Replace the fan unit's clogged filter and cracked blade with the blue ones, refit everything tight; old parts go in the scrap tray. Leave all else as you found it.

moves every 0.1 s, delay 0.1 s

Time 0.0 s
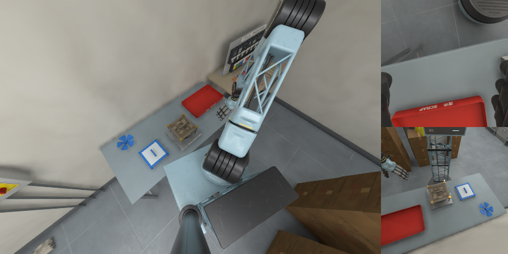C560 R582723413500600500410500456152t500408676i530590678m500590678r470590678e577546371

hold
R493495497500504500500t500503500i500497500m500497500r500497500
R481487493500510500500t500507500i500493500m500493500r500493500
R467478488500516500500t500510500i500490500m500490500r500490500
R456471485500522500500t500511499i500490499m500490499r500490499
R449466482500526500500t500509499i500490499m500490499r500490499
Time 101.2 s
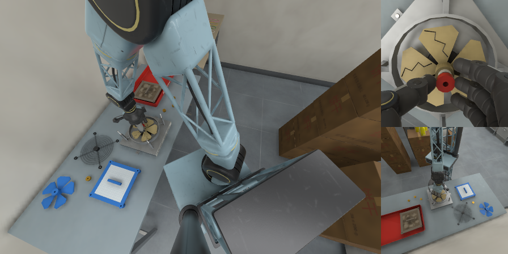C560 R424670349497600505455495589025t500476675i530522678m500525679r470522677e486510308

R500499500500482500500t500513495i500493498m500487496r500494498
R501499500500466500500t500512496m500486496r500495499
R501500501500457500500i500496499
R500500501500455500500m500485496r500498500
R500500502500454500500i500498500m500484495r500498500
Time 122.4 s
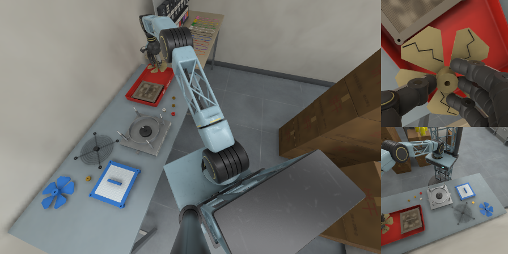C560 R431665491498600502439498579028t500477675i530517676m500529679r470514676e484575388

R500550500
R499540499
R499529499
R500521500
R500510499
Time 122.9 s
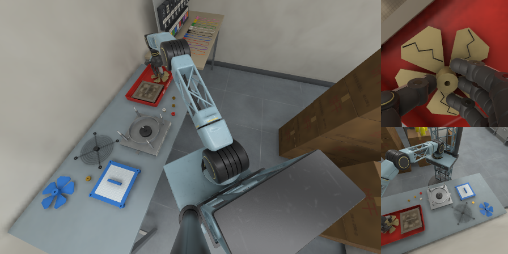C560 R431689492499600502442497582028t500477675i530517676m500529679r470514676e482586392

R500503499
hold
R500502500500500500500
hold
Rt500510497i500499500
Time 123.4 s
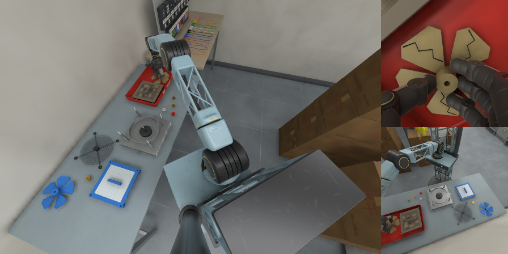C560 R431691492498600503442496582028t500477675i530517676m500528679r470514676e482586392

Rt500505499m500492498
R500501500t500500499i500501500m500500501
Rt500499500m500501500r500501500
Ri500502500
R500501499t500499500i500502500m500501500r500502500
Rt500499500i500502500m500502500r500503500
Rt500494500i500507501m500506500r500507501
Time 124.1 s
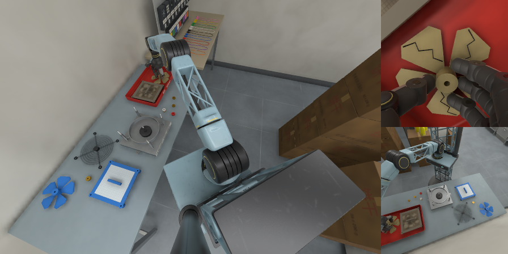C560 R431691492498600503442496582032t500475675i530518676m500530679r470515676e482586392

Rt500490500i500512501m500509499r500515501
Rt500488500i500515501m500513499r500517501
Rt500487500i500515501m500515499r500517501
Rt500488501i500514501m500516499r500514501
Rm500509500
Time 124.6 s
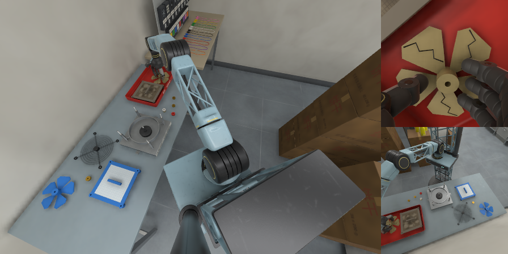C560 R431692492498600503442496582059t500462675i530535677m500544678r470535678e482586392

R500490500t500495500m500501500r500506500
R500476500m500495501
R500457499m500494501
R499445498500498500500m500495500
R497436493500497500500m500496500
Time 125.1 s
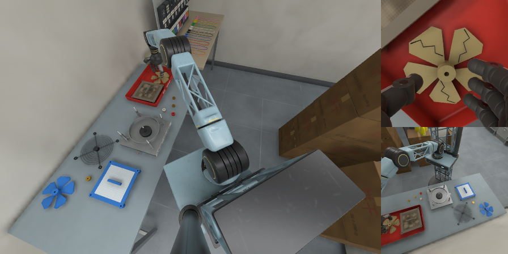C560 R431680492498600503442496582067t500455676i530542678m500546678r470543678e483582390

R493434486500496500500
R487438474500495500500
R481447463499495500500
R476463451499496500500
R472479443499496499500
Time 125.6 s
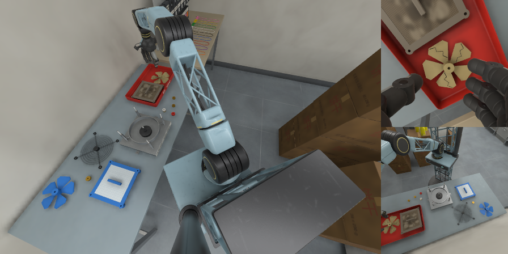C560 R425650480497600503436496577064t500455676i530542678m500543678r470543678e484562381

R470492438500496499500
R469498437499496500500
R469499436499496500500
R469499437499496500500
R468500436499495500500
